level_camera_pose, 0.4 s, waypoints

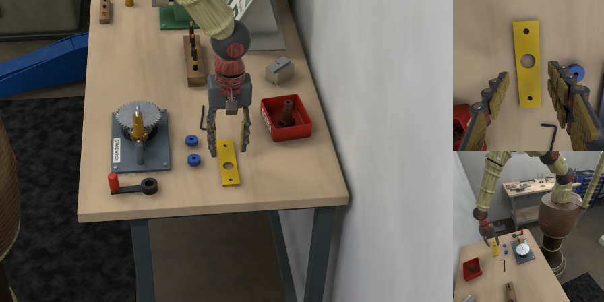R 12 1117 1296, -1 100 -1, -100 -1 -10, 54. Camera 1181, 1 66 75, 100 -1 0
R503779574499600499400499490054

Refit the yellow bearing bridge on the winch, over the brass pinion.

R503790575499600500401499489054
